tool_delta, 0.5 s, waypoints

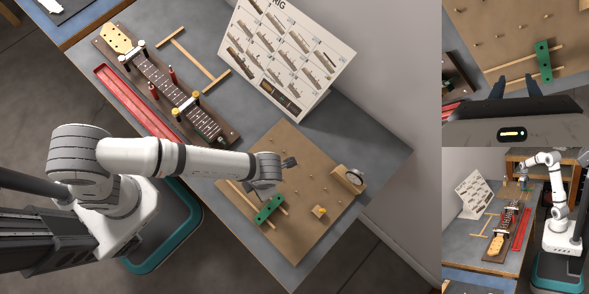R 91 814 138, 0 100 1, 50 1 -87, 43. Camera 891, -2 95 31, 100 2 0

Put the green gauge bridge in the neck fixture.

R510579529500500472500
